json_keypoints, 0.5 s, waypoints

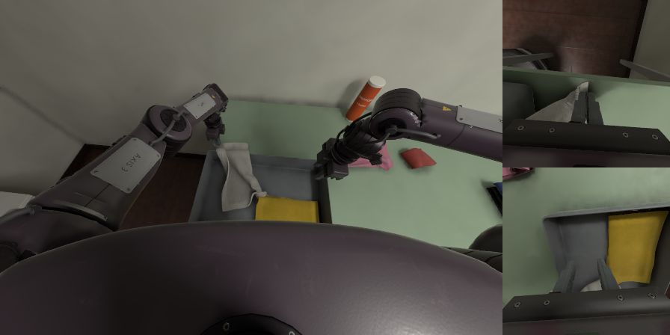R 377 -229 182, 10 13 -99, -99 12 -9, 36. L 617 164 17, -7 1 -100, 99 -11 -7, 3. Base. Head 0 62. Camera 119 -2 693, 47 0 -88, 0 -100 0
{"right": {"points": [364.7, -244.8, 300.0, 404.8, -232.4, 184.2, 349.3, -225.8, 179.2]}, "left": {"points": [625.0, 163.0, 136.4, 627.8, 162.5, 15.9, 605.3, 165.0, 17.5]}, "base": [0.0, 0.0, 0.000], "head": [0.001, 1.082]}

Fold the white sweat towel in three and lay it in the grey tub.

{"right": {"points": [365.1, -244.5, 299.9, 405.2, -232.2, 184.0, 349.6, -225.6, 179.1]}, "left": {"points": [617.6, 162.7, 152.8, 621.7, 161.7, 32.4, 601.9, 164.0, 33.4]}, "base": [0.1, 0.0, 0.000]}
